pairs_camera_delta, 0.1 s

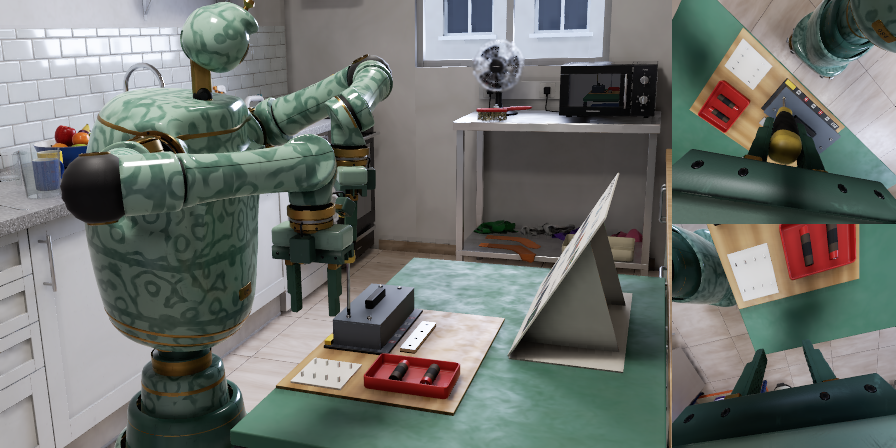R -31 120 1156, 4 97 24, 92 6 -38, 50. L 23 13 1390, 0 98 22, -12 -22 97, 29. Base. Camera 568, -3 -97 -24

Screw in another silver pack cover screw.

R: position x=+0 y=+0 z=+0 | L: position x=+1 y=+2 z=-1 rotation rx=+0.6 ry=+28.8 rz=+6.5 grip=-29 | base forward=+0 left=+0 turn_left=+0.0
